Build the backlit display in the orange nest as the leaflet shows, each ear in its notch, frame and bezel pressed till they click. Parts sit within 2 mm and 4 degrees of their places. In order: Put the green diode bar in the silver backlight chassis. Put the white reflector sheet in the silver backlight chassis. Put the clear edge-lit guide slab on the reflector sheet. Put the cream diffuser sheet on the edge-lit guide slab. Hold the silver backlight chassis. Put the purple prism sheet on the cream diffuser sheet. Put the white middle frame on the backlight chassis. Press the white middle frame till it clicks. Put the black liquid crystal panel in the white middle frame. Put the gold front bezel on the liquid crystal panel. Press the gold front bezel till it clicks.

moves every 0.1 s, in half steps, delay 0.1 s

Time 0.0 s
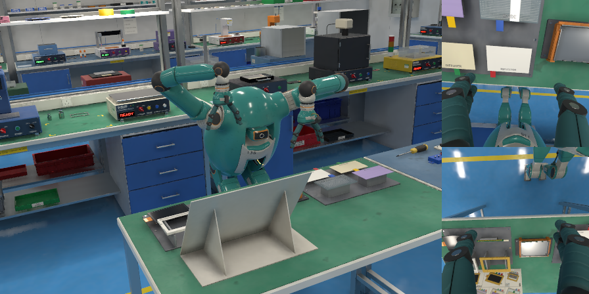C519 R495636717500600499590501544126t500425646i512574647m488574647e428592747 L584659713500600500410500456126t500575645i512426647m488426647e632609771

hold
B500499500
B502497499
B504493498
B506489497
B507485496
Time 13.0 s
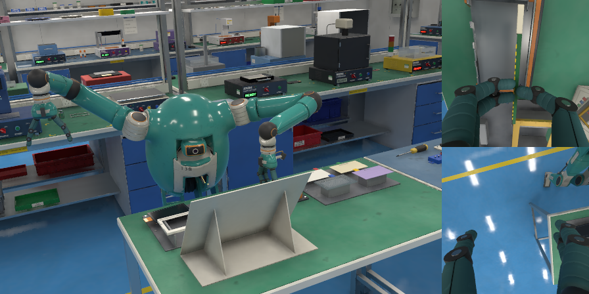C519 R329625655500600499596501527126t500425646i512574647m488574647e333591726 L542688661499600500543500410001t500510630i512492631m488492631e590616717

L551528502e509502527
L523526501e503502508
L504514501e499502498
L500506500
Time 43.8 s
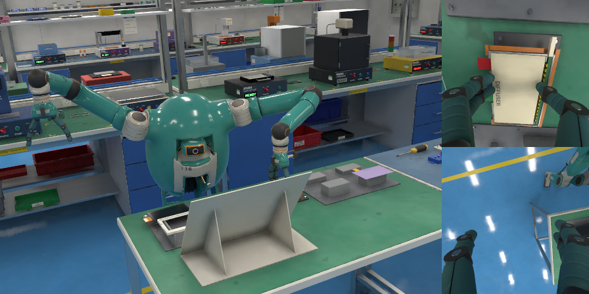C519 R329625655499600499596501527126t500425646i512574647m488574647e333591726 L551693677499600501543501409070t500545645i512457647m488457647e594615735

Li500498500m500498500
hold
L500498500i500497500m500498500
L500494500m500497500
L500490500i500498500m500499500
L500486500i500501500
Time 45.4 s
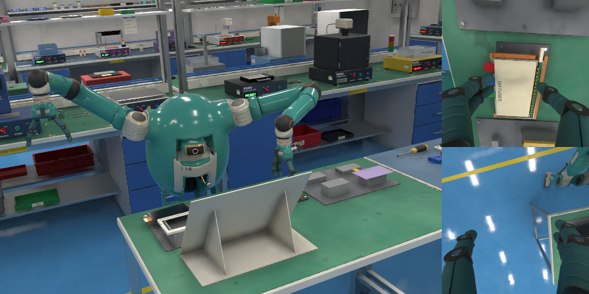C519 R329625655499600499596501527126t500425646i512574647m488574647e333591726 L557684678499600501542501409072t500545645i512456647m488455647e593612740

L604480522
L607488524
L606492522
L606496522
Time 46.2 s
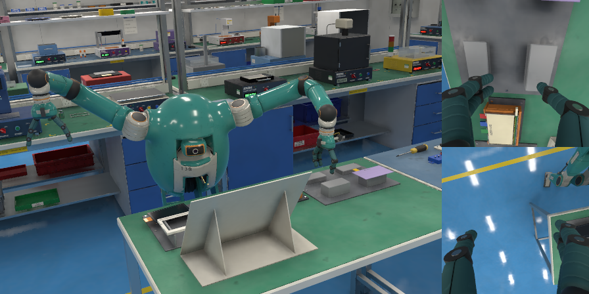C519 R329625655499600499596501527126t500425646i512574647m488574647e333591726 L602679688498600501542502409072t500545645i512456647m488455647e591608760

L607502524
L606500522
L607500524
L606500522
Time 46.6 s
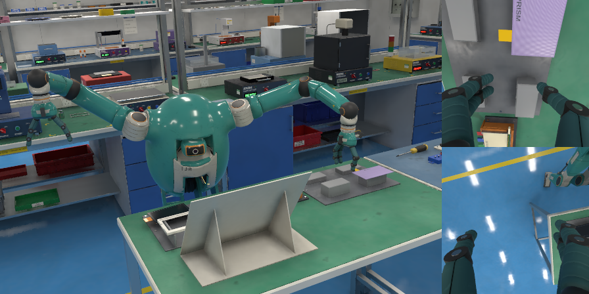C519 R329625655499600499596501527126t500425646i512574647m488574647e333592726 L625679693498600501543502409072t500545645i512456647m488455647e591609758

L606500522
L602502521501500497500
L593504520
L568508515
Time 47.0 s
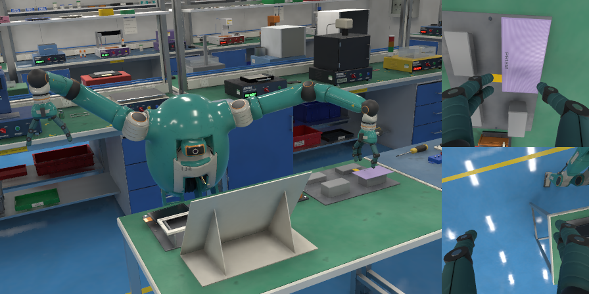C519 R329625655499600499596501527126t500425646i512574647m488574647e333592726 L649680698498600501542502409072t500545645i512456647m488455647e594614746

L543512509e502512461
L520510504e500504481
hold
hold
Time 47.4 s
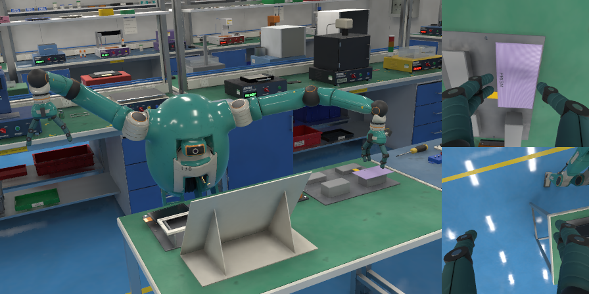C519 R329625655499600499596501527126t500425646i512574647m488574647e333591726 L655681700499600501542502409072t500545645i512456647m488455647e594616741

hold
hold
L501512497
L501524497
L501532497
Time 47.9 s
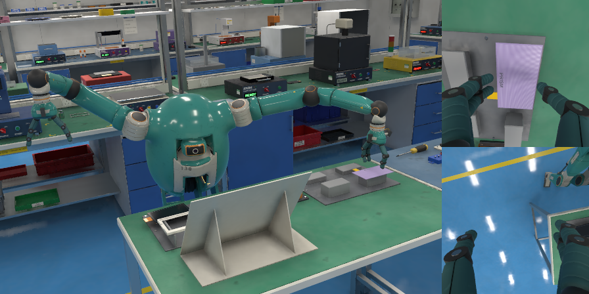C519 R329625655499600499596501527126t500425646i512574647m488574647e332591726 L655683699499600501542502409072t500545645i512456647m488455647e594617740

L502532499
L500526500
L500516500
hold
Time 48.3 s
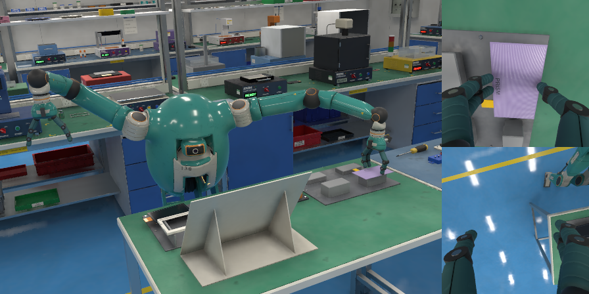C519 R329625655499600499596501527126t500425646i512574647m488574647e332591726 L655689699499600501543502410072t500545645i512456647m488455647e595618740

L500504500
Lt500496500i500504500m500504500
Lt500489500i500511500m500512500
Lt500496500i500503500m500503500
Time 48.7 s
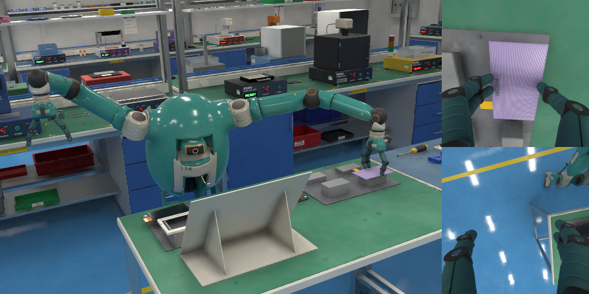C519 R329625655499600499596501527126t500425646i512574647m488574647e332591726 L655689699499600501543501410071t500544645i512456647m488456647e595618740

Lt500493500i500505500m500505500
Lt500493500
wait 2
L497490499
L491478497
L464476493
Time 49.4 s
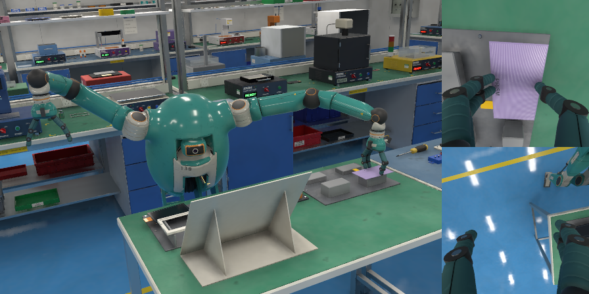C519 R329625655499600499596501527126t500425646i512574647m488574647e333591726 L655689699499600501542502409066t500542646i512458647m488458647e595618740

L434482486
L412488481
L402494478
L398500477
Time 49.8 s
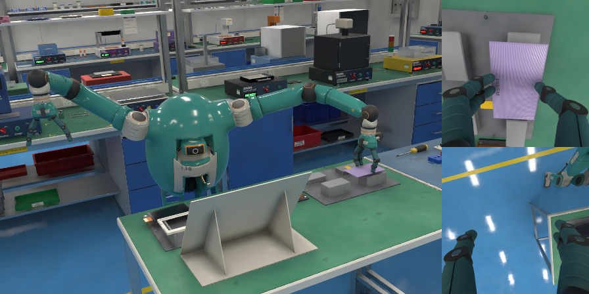C519 R329625655499600499596501527126t500425646i512574647m488574647e332591726 L640685696500600501543501410066t500542646i512458647m488458647e593611752

L396500478
L395500476
L396500478
L396502478
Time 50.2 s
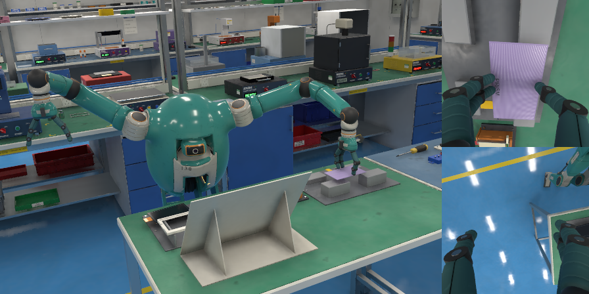C519 R329625655499600499596501527126t500425646i512574647m488574647e333591726 L621684691500600501543501410066t500542646i512458647m488458647e591609757

L398500477
L398500477
L396500478
L396500478
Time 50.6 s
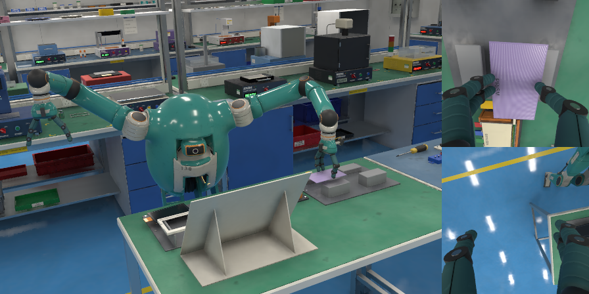C519 R329625655499600499596501527126t500425646i512574647m488574647e332591726 L595685686500600502543501410066t500542646i512458647m488458647e591608757

L398500477
L397500475
L395500476
L396502478e505508444
